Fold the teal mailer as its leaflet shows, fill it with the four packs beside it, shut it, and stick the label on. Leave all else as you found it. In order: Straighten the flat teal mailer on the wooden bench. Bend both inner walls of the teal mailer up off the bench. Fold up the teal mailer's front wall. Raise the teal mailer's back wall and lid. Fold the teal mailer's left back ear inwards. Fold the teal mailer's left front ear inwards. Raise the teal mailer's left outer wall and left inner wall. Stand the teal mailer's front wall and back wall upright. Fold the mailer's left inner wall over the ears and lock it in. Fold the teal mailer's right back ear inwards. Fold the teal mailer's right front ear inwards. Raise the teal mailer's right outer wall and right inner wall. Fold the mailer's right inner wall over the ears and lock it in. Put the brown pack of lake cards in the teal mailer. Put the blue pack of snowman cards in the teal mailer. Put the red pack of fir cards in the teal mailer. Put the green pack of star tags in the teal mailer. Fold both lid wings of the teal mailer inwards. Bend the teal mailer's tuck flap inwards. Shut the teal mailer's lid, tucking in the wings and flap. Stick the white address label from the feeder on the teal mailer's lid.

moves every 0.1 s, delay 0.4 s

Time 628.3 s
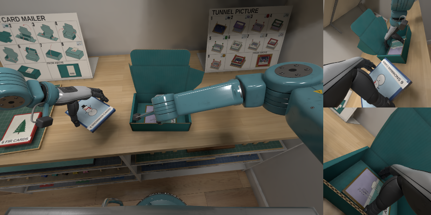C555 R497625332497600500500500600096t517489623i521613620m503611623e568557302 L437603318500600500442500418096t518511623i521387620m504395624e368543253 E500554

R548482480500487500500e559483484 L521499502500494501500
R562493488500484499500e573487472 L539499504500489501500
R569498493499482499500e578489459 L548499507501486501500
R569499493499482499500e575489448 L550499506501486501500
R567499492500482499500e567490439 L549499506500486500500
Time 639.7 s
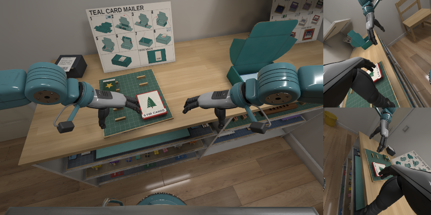C555 R535602311501600500412500547096t517489623i521613620m504611624e621532275 L465602311500600500412500453096t518511623i521387620m504388624e378544272 E500554

hold
hold
R481504514500487500500t498491496m500503497 L490502521503503501500t497500501i500505503m501509501
R463507528500475500500 L480505543506506502500t497494502i500511505m501515501
R452508535500470499500 L475507554508507503500t497492502i500512505m500515501
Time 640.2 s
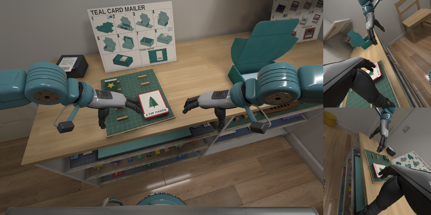C555 R535602311500600500412500547096t517489623i521613620m504611624e620532275 L465602311500600500412500453096t518511623i521387620m504388624e377544272 E500554

R452507535500469500500m500501499 L475507552508507503500t499492501i500512503m500505500
R454507533500469501500 L476505551508507503500i500508501m500505500
R454508533500470501500 L476505552508508503500t500497500i500506500
R455510532501474501500 L476506552508508503500m500501500e513504515
R457512531501480501500 L475507551508507503500t500495501i500503501m500501500e516505517
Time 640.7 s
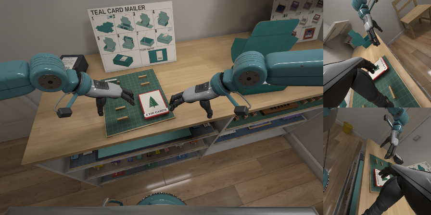C555 R525604318501600500403501526096t516482620i521613620m504614622e607533289 L459603322498600505409500458096t516509624i521393623m504399625e378544273 E500554

R462516528501489500500 L477509547507505503500t500499500i500502500m500501500e518508517
R468518524 L480513542505504502500t500497500i500503500m500502500
R481513516 L482515538t500493500i500506500m500503500
L485516533t500500499i500499500m500501500
L491510519i500498500
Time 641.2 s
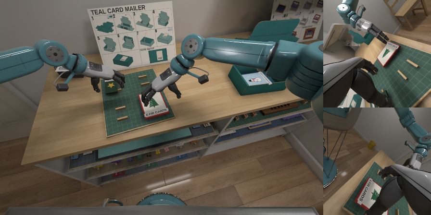C555 R498609337500600499404500471096t515480619i521613620m504614621e574546304 L445606353495598521404501471081t515501625i521405625m504405625e385547281 E500554

L496504507t500504500m500499500
Lt500502500
hold
hold
hold
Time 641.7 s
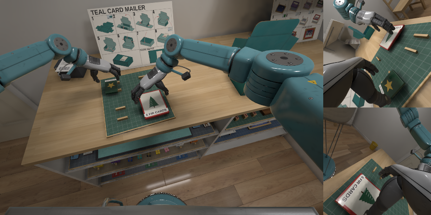C555 R489614343500600500405500468096t515480619i521613620m504614621e557551304 L437613371494597524403501475075t515498624i521408626m504408625e396553289 E500554

L501499500
R501500501
L501500500
hold
hold
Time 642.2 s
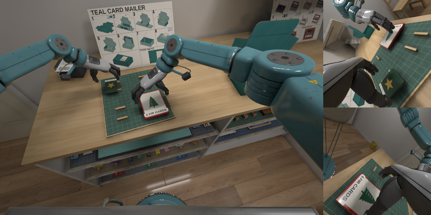C555 R489614343500600500405500468096t515480619i521613620m504614621e558551304 L436613371494597525403500475078t515500624i521407626m504407625e396553289 E500554

hold
R502511501 L500511500
R504521502500499500500 L499522499
R504524502 L500524499
R502519501 L500519500
R501516500 L500516500
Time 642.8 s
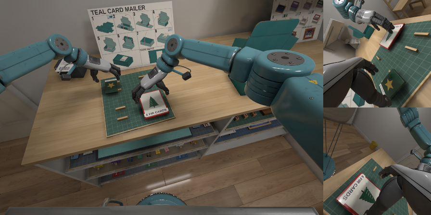C555 R489614344500600500405500468096t515480619i521613620m504614621e558551304 L437613371494597525403500475078t515500624i521407626m504407625e396553289 E500554

R500514500 L500514500
R500509500 L500508500
hold
R500500500
hold
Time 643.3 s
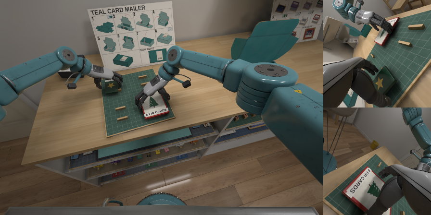C555 R491625344500600500406500467096t515480619i521613620m504614621e555557303 L437624371494597525403500475078t515500624i521407626m504407625e399559290 E500554

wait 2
Lt500494500i500505500m500506500
Lt500488500i500511500m500511500
Lt500488500i500511500m500512500
Lt500499500i501500500m500501500
Lt500495500i500502500m500502500
Lt500491500i500505500m500503500
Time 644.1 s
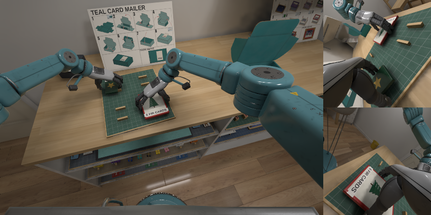C555 R491626344500600500406500467096t515480619i521613620m504614621e554558302 L437626371494597525403500475078t515500624i521407626m504407625e400560290 E500554

Lt501488499i500508499m500505499
hold
Lt501490499i500507499m500505499
hold
Lt500490499
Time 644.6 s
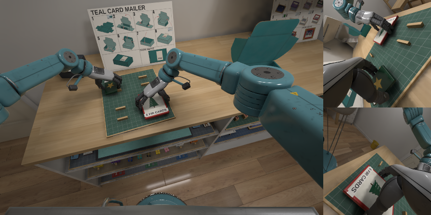C555 R491626344500600500406500467096t515480619i521613620m504614621e554558302 L437626371494597525403500475056t515488624i521417626m504417625e400560290 E500554

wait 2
Rt500507503m500491502
Rt501513505
Rt501506502m499491501
Rt501505502m500495502
Rt500502501m500491501
hold
